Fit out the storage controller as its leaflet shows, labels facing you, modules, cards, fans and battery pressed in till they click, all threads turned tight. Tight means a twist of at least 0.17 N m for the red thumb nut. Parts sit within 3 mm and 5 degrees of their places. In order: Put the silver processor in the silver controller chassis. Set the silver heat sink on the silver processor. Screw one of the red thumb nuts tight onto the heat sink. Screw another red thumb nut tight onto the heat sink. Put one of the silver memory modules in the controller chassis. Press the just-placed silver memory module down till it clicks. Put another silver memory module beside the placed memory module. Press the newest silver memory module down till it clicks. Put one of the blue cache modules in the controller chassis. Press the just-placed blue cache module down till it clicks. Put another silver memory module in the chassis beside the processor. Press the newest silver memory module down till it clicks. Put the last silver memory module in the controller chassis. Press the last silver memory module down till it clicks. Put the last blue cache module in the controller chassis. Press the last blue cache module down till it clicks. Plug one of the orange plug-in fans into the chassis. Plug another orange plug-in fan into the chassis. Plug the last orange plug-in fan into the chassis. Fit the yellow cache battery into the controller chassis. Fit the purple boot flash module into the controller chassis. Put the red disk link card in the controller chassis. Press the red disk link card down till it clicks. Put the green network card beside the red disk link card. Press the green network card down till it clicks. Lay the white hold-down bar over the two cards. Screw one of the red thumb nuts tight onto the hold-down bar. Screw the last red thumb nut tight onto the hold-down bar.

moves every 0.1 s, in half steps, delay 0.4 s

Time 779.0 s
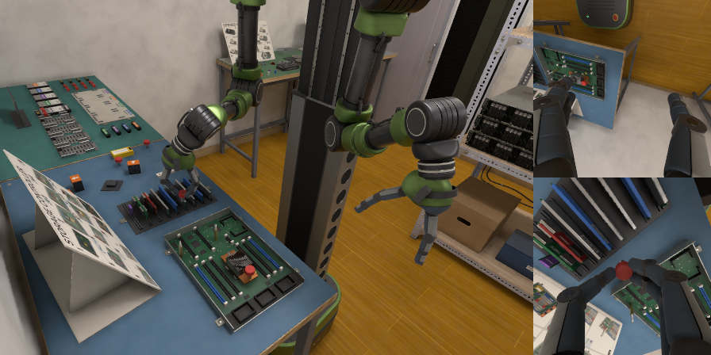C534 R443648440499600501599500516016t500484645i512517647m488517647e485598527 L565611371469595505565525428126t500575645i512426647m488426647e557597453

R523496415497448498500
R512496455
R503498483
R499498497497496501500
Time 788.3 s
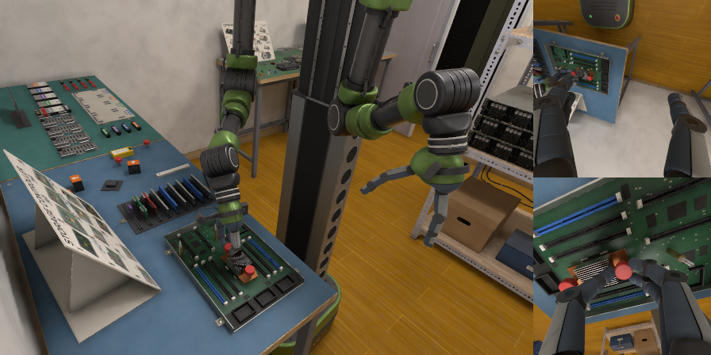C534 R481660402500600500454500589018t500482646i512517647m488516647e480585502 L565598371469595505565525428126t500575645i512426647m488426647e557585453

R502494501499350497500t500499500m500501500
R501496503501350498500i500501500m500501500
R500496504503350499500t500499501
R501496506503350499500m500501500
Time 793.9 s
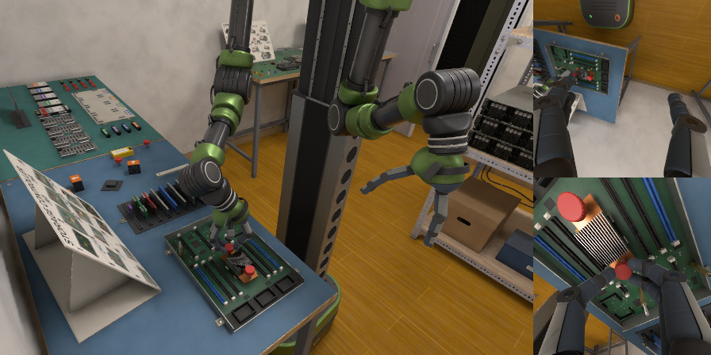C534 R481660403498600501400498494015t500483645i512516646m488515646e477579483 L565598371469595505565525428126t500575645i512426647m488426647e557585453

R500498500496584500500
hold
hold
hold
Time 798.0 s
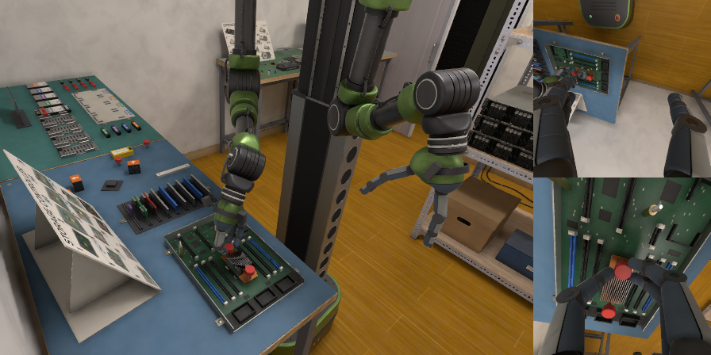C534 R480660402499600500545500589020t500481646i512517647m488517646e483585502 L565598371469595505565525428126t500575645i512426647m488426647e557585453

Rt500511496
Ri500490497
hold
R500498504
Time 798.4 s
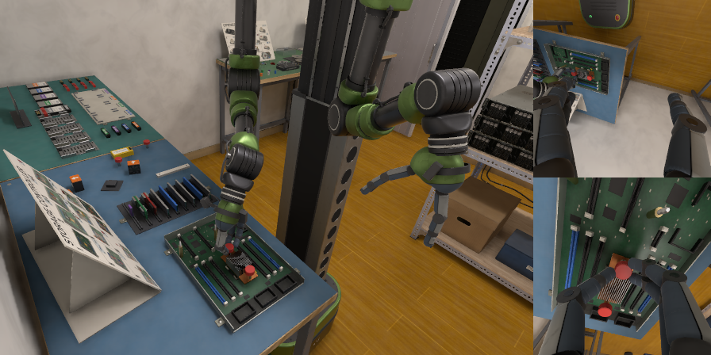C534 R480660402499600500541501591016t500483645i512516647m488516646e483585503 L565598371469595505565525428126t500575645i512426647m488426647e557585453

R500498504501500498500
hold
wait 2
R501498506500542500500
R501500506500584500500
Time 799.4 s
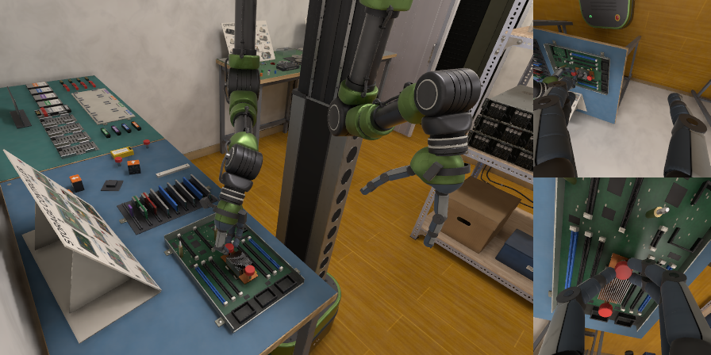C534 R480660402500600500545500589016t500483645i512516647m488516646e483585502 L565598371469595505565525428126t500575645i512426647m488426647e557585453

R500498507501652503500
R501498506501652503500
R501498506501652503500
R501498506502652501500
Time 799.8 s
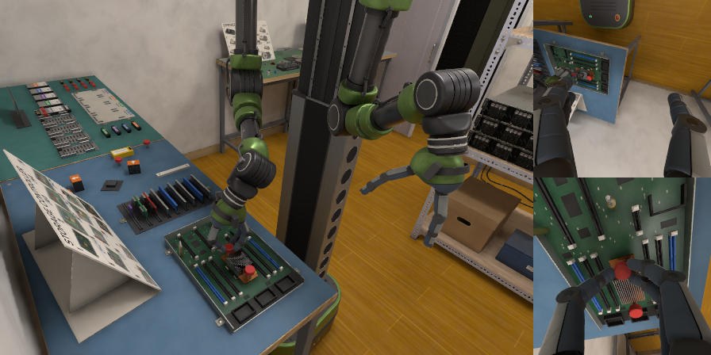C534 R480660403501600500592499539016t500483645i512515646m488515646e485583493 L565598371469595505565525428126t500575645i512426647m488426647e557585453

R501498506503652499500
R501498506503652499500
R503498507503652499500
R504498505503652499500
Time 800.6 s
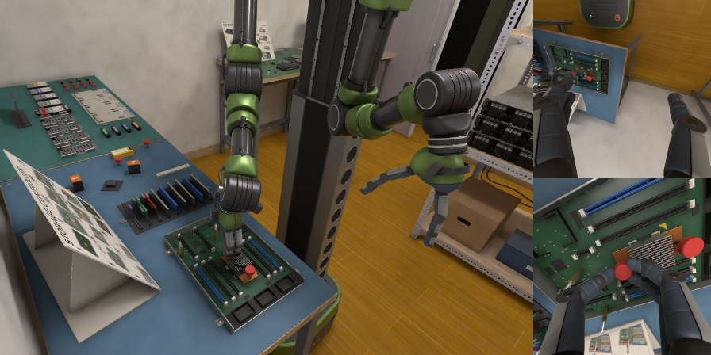C534 R480660403500600499529499404015t500483645i512515646m488515646e483571467 L565598371469595505565525428126t500575645i512426647m488426647e557585453

R503498502501650498500
R502498501499652497500t500514495i500489496
R502498501499652497500t500511496i500490497m500492497
R502498501499652497500
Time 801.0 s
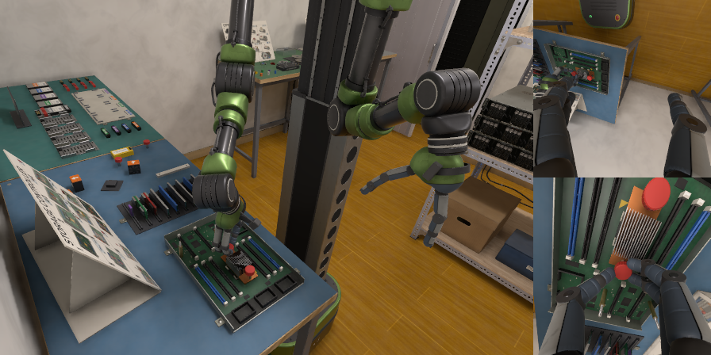C534 R480660403499600499448499414015t500483645i512515646m488515646e478572469 L565598371469595505565525428126t500575645i512426647m488426647e557585453

R501498503498650499500t500513495i500489496m500491496
R499498502498650499500t500514495i500487495m500489496
R499498502498648499500t500515494
R499498502497646501500
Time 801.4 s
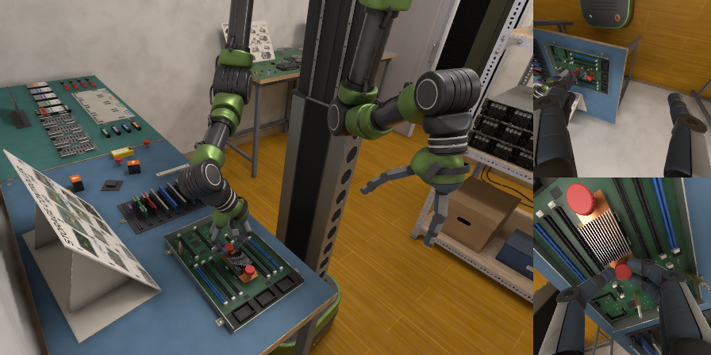C534 R481660403499600500402499481016t500483645i512516647m488516646e477579481 L565598371469595505565525428126t500575645i512426647m488426647e557585453

R501498503496612500500
R501498503496568500500
hold
hold
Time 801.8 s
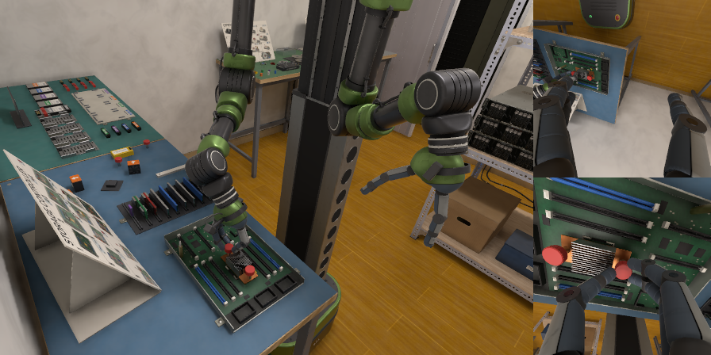C534 R481660402499600501420499560016t500483645i512516647m488515646e479583496 L565598371469595505565525428126t500575645i512426647m488426647e557585453

hold
Rt500510497i500491497m500493498
hold
Rm500492497
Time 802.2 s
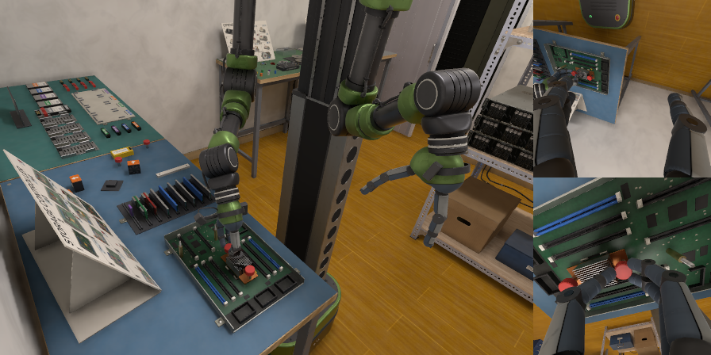C534 R481660402501600500458500591016t500483645i512516647m488515646e481585502 L565598371469595505565525428126t500575645i512426647m488426647e557585453

Rt500507498i500494498m500495498
R501496503t500502499i500498499m500499499
R501494503500488500500t500499500i500501500m500501500
R501494506502450501500t500498500i500502500m500502500
R501494506502410501500t500497500i500503500m500504500
R502494504500378500500i500503500
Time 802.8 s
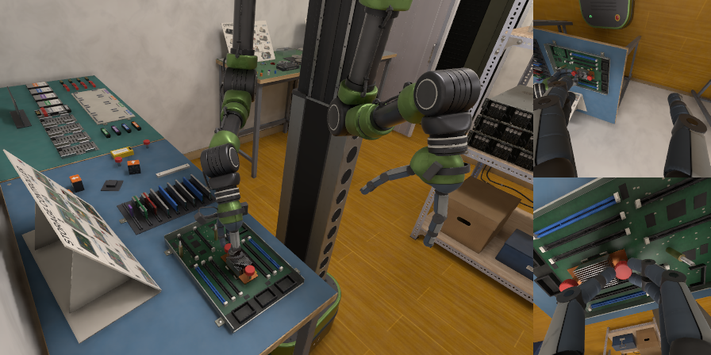C534 R481660402500600500459500591016t500483645i512516647m488516646e481585503 L565598371469595505565525428126t500575645i512426647m488426647e557585453

R502492501498360499500t500498499
R502492501499352497500
R502492501499350497500i500502500
R502494501501350498500m500501500
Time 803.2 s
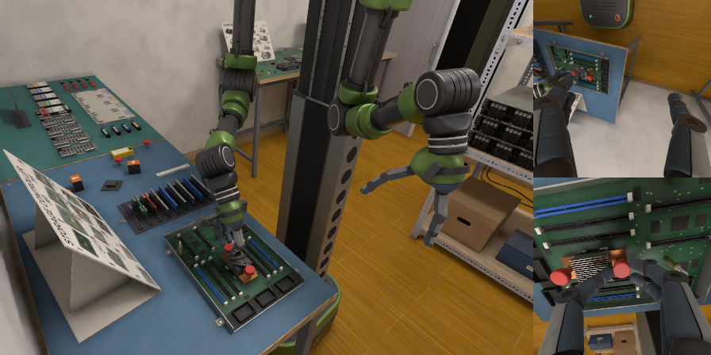C534 R481659403499600501434498575023t500479646i512518647m488518646e480584500 L565598371469595505565525428126t500575645i512426647m488426647e557585453

R501496503501350498500
R502496504503350499500
R501496506504350498500
R501496506504350498500
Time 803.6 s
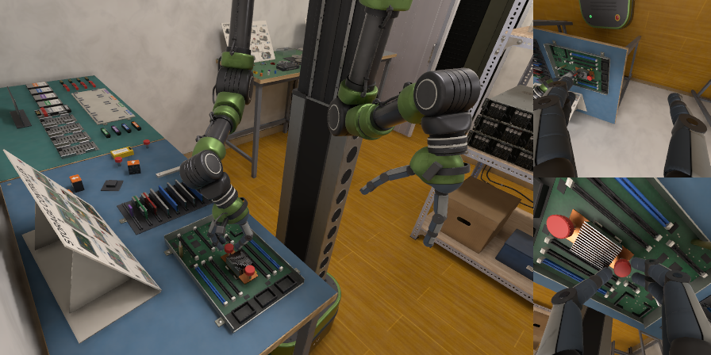C534 R481659403498600500400498504026t500478645i512521647m488520646e477581488 L565598371469595505565525428126t500575645i512426647m488426647e557585453

R500496504503350499500t500500501
R500496504503350499500
R500496504502350501500
R500496504502350501500
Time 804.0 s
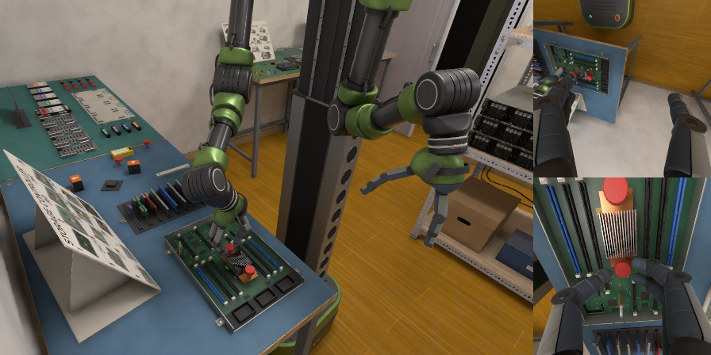C534 R480659403499600499430498429027t500478645i512522647m488521646e477575474 L565598371469595505565525428126t500575645i512426647m488426647e557585453

R500498504503350502500
R500498504503350502500
R499498502503350502500
R498498503502348501500
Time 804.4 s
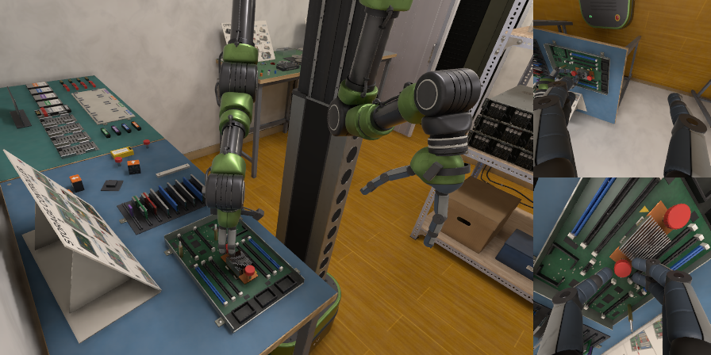C534 R480658403500600499506499400027t500477646i512522647m488521646e481571467 L565598371469595505565525428126t500575645i512426647m488426647e557585453

R498498503501348503500
R498500503501350503500
R500502504501350503500
R499502502499350502500
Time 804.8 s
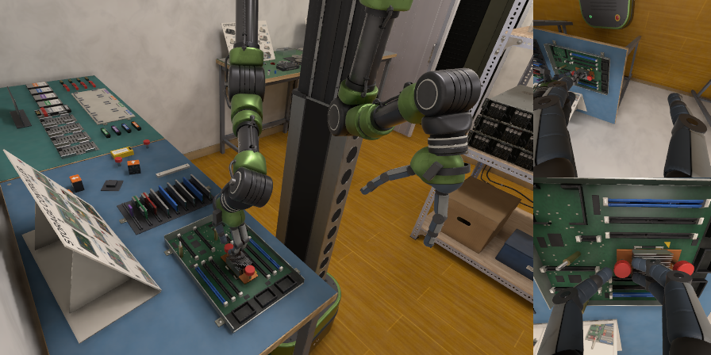C534 R480658403501600500578499437027t500477646i512522647m488521646e486574472 L565598371469595505565525428126t500575645i512426647m488426647e557585453

R499502502499350502500t500505500i500495500m500497501
R499502502497352501500t500506500i500494500m500496501
R499502502497358501500i500494499m500496500
R500502500496396500500t500500499i500494500m500494500
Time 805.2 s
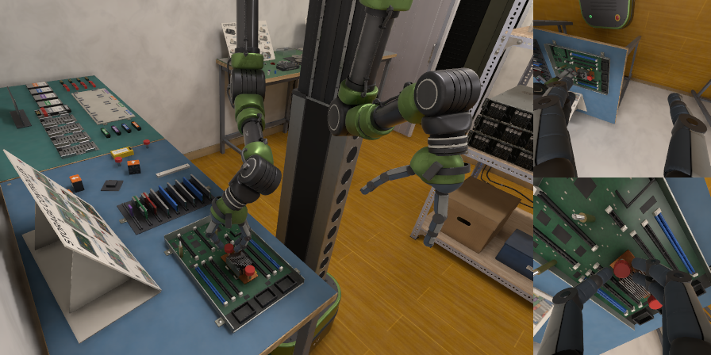C534 R480659403501600501599499516027t500477646i512522647m488521646e486581486 L565598371469595505565525428126t500575645i512426647m488426647e557585453

R500500500496440500500t500500499i500494499m500494499
Rm500499500
Rt500511497i500494497m500494498
Rt500521492i500486494m500487495
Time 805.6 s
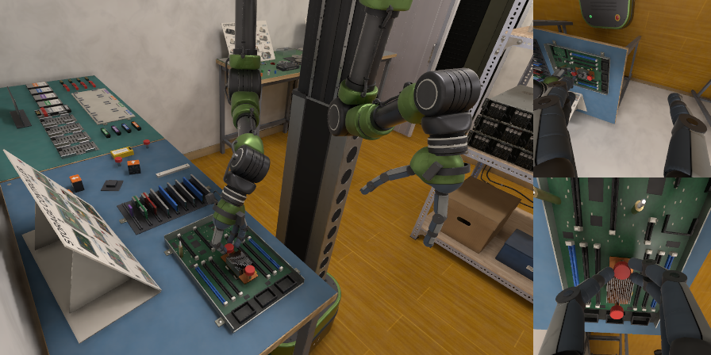C534 R480659403500600502556499583020t500481646i512516647m488518647e484584499 L565598371469595505565525428126t500575645i512426647m488426647e557585453

Rt500528487i500480490m500480491
Rt500525487i500479490
R502500504500520500500t500524488i500478490m500479491
R501502506500560500500
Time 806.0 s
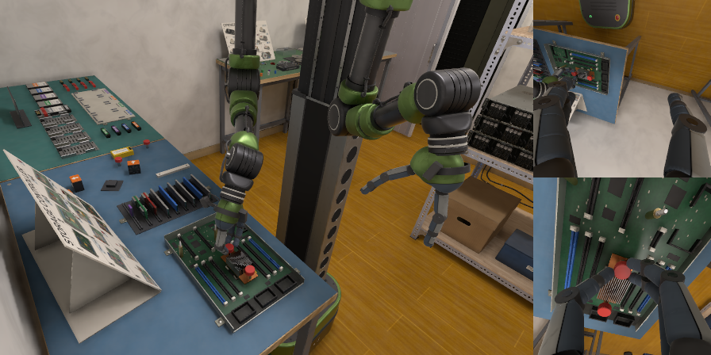C534 R480659403499600500541500591017t500482645i512515647m488516647e483585503 L565598371469595505565525428126t500575645i512426647m488426647e557585453

R501502506500598500500
R501502506500628500500
R501502506500642500500
R500502504499650502500
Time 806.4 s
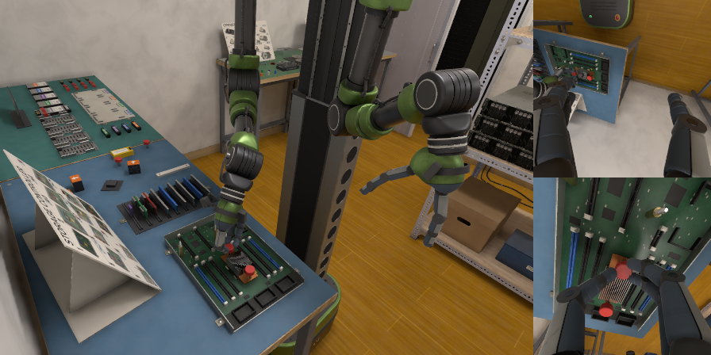C534 R480659402500600500546500589014t500484644i512515647m488515647e483585503 L565598371469595505565525428126t500575645i512426647m488426647e557585453

R501500506501652503500
R501500506501652503500
R501500506502652501500
R501500506502652501500
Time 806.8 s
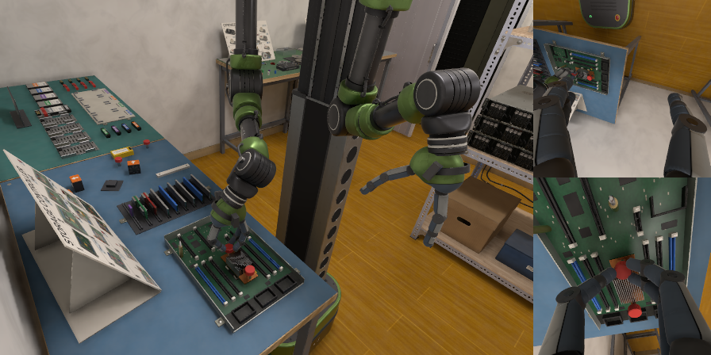C534 R480660403501600500591499541014t500484644i512514646m488515647e485583495 L565598371469595505565525428126t500575645i512426647m488426647e557585453

R501500506502652501500
R501500506503652499500
R501500506503652499500
R502500504501652498500
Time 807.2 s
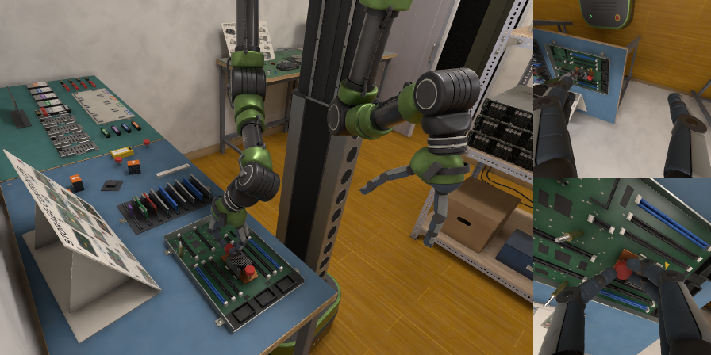C534 R480660403500600499592499460014t500484644i512514646m488515647e487578480 L565598371469595505565525428126t500575645i512426647m488426647e557585453

R502500504501652498500
R502500504501652498500
R502500504501652498500
R502500504501652498500
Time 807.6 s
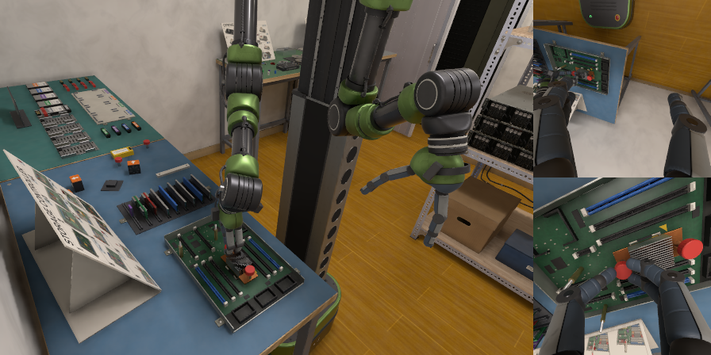C534 R480660403499600499532499405014t500484644i512514646m488515647e484572468 L565598371469595505565525428126t500575645i512426647m488426647e557585453

R502500504499652497500
R502500504499654497500
R501500503499654497500
R501500503499654497500t500523490m500479490
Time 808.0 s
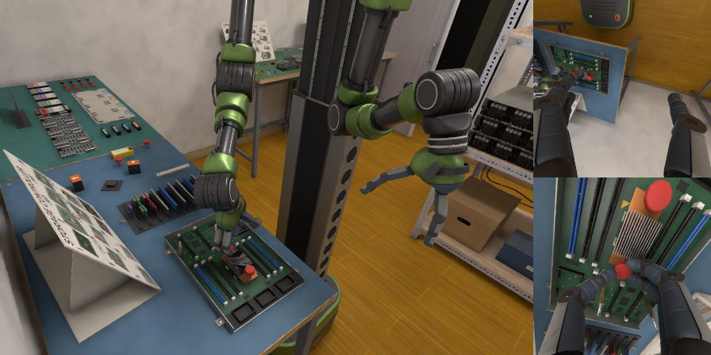C534 R481660403498600499451499413014t500484644i512514646m488515647e479572467 L565598371469595505565525428126t500575645i512426647m488426647e557585453

R501500503499652497500
R501500503497652498500
R501500503497652498500
R501500503497652498500
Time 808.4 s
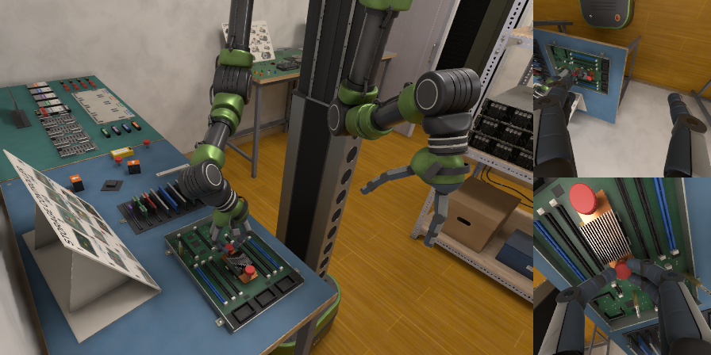C534 R481660403498600500402498478014t500484644i512514646m488515647e476578479 L565598371469595505565525428126t500575645i512426647m488426647e557585453

R501500503497640498500
R501500503497598498500
R504502505497556498500
Rt500515494i500486493m500481491
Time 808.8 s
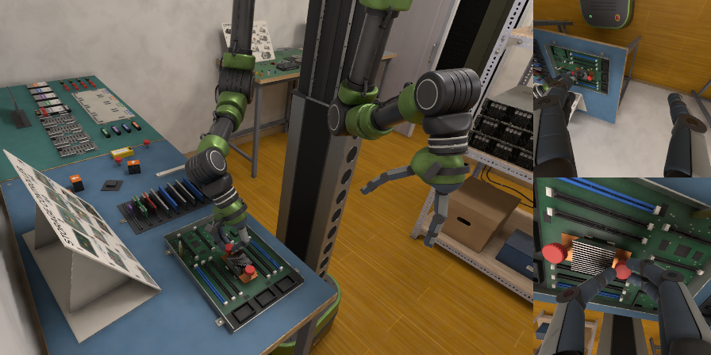C534 R480660402499600501418498557014t500484644i512514646m488515647e478583494 L565598371469595505565525428126t500575645i512426647m488426647e557585453

Rt500514494i500488494m500485494
hold
Rt500515493i500487494m500484494
Rt500516492i500486493m500483493
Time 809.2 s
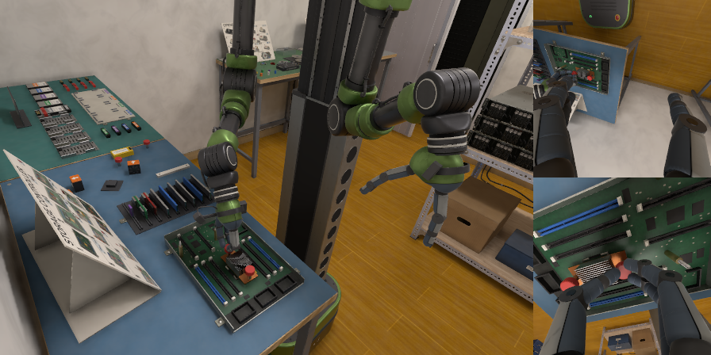C534 R480659402500600500457500590007t500489643i512511646m488515646e480585502 L565598371469595505565525428126t500575645i512426647m488426647e557585453

Rt500512494i500489494m500486494
R506506506t500501499i500500498m500496498
R506504506t500488502i500511500m500507500
R506502506t500485503i500514501m500510501
R504490505502496501500t500482504i500515502m500511501
R501472503500486500500t500490503i500506502m500503501
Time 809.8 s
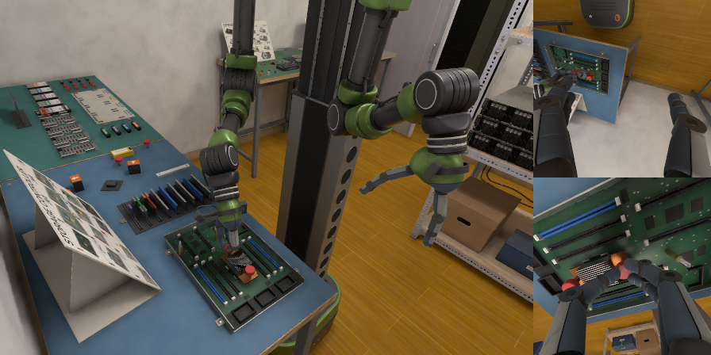C534 R480659402500600499459500591007t500489642i512511646m488515646e481585503 L565598371469595505565525428126t500575645i512426647m488426647e557585453

R496456507500468500500t500502501i500496500m500495500
R489450514500448500500t500511500i500489500m500490500
R481450523498426499500t500506498i500496499m500497499
R473452528494408501500t500514495i500490497m500490497
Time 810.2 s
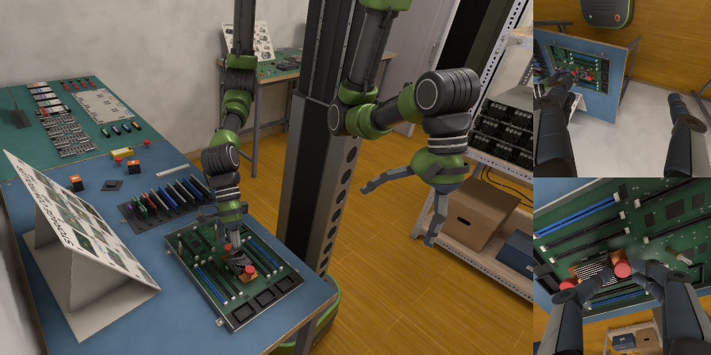C534 R481659403500600500459500591029t500477645i512522646m488523647e481585503 L565598371469595505565525428126t500575645i512426647m488426647e557585453

R465456530489398503500t500503499i500498499m500498499
R460460527482392505500t500511497i500491498m500491498
R456464529477390509500t500498503i500500502m500500502
R455466531475388513500t500503499i500497499m500497499
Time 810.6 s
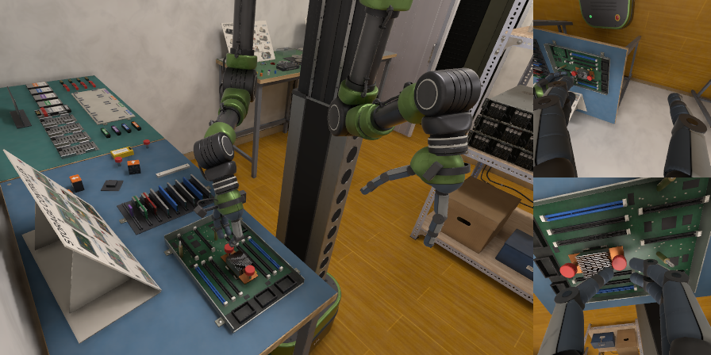C534 R479652404499600500438500578020t500481646i512517647m488517647e480585503 L565598371469595505565525428126t500575645i512426647m488426647e557585453

R454466535477390518500t500511495i500490497m500490497
R454468539478390524500t500498501i500502501m500502501
R454470542476392530500
R453472544475396536500
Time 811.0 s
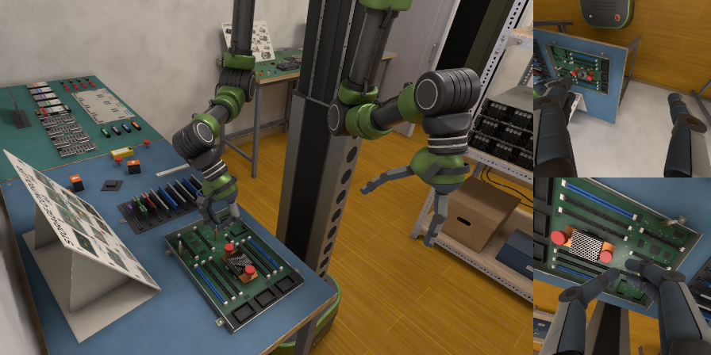C534 R473645408499600491405501531006t500489643i512512645m488512645e478585502 L565598371469595505565525428126t500575645i512426647m488426647e557585453

R455472545472398544500
R454472547472402551500
R457472553476404556500
R459470562486404560500
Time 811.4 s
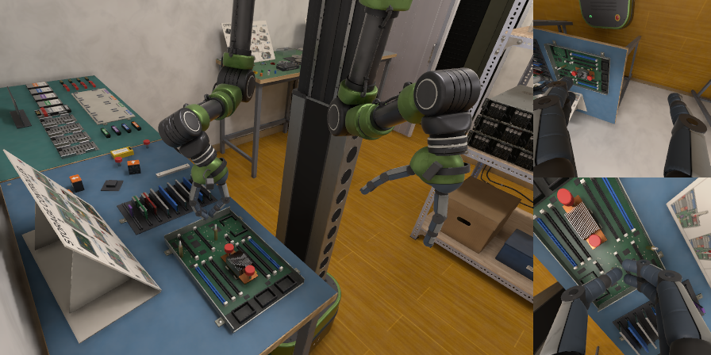C534 R465640413497597476405490472005t500489644i512511646m488511646e477585504 L565598371469595505565525428126t500575645i512426647m488426647e557585453

R459470569498404563500
R460468574510406563500
R463468578522406559500
R464468579534406555500
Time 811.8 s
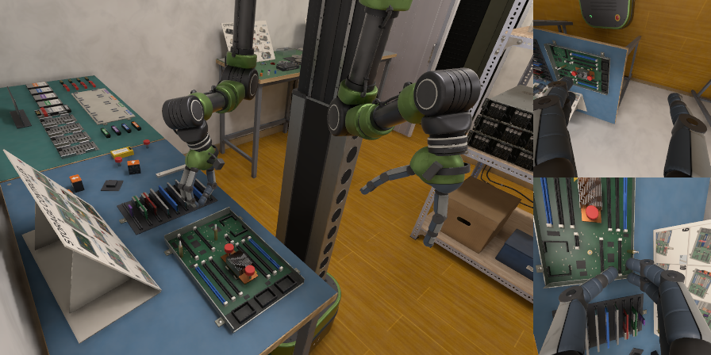C534 R457636420491590457439461431012t500485645i512514647m488514647e480586513 L565598371469595505565525428126t500575645i512426647m488426647e557585453

R465468577542404546500
R466470573550404536500
R465470568553402529500
R464470565552400523500
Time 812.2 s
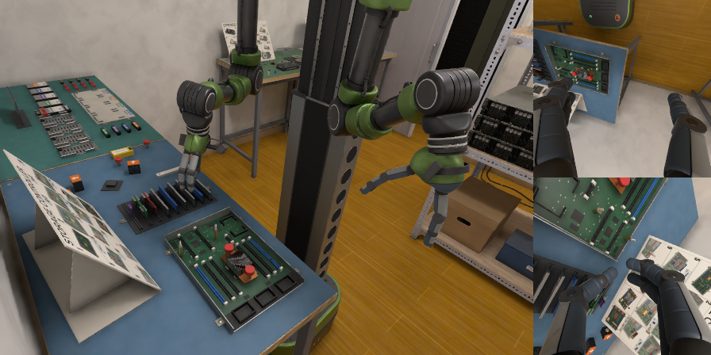C534 R450631431486586451498451413012t500485645i512514647m488514647e484586524 L565598371469595505565525428126t500575645i512426647m488426647e557585453

R462470564548398518500
R461470563544396513500
R459468562538392507500
R457468560534390502500
